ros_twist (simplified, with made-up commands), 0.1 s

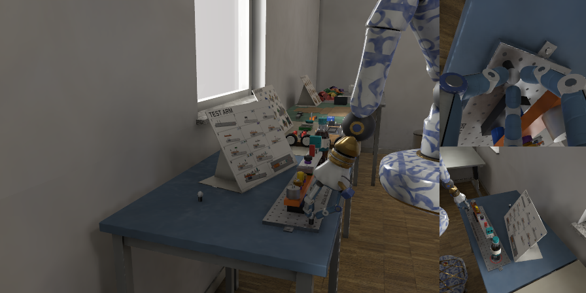R 381 198 49, 37 -1 -93, 93 1 37, 16, tips 0 -14 145, 14 10 146, -15 9 146. Base. Camera 254 1120 445, 38 -89 -24, -92 -39 -2

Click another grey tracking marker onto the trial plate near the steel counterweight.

twist: {linear: {x: 0.017, y: 0.030, z: 0.161}, angular: {x: -0.09, y: 0.08, z: 0.02}}
gripper: {position: 0.024}
thumb: {thumb_x: 0.000, thumb_y: -0.061, thumb_z: -0.003}
index: {index_x: 0.037, index_y: 0.024, index_z: 0.000}
middle: {middle_x: -0.038, middle_y: 0.022, middle_z: -0.002}
cmd_vel: {linear: {x: 0.000, y: 0.000}, angular: {z: 0.00}}
